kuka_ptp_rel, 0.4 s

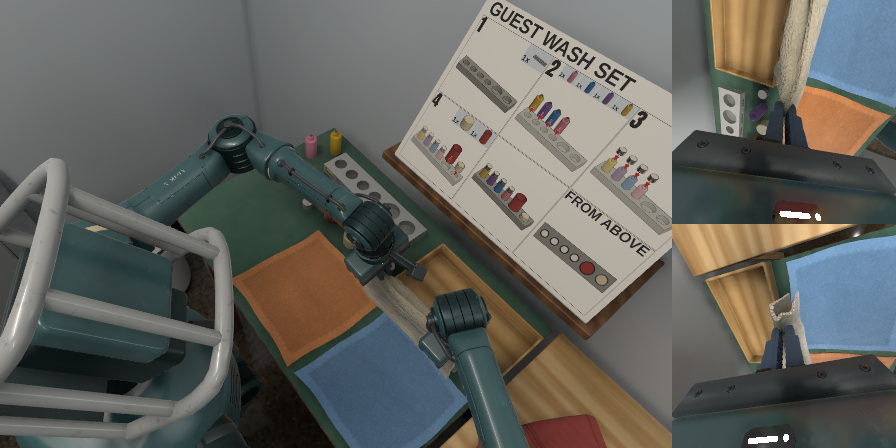R joints 112 49 -103 112 -89 81 -28, 474 -197 181, 27 1 -96, -96 0 -27, 6. L joints 99 13 -87 94 83 -91 -9, 473 -15 180, 28 0 -96, -96 1 -28, 5. Torso joints 281. Base. Camera 112 -287 939, 38 44 -81, 79 -61 4

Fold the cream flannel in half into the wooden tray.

R: PTP_REL {A1 -1.10, A2 3.89, A3 -1.11, A4 3.74, A5 -12.84, A6 -6.17, A7 2.86}
R: GRIP(4.7)
L: PTP_REL {A1 0.66, A2 -2.56, A3 -3.34, A4 0.38, A5 -10.88, A6 3.66, A7 3.77}
L: GRIP(0.0)
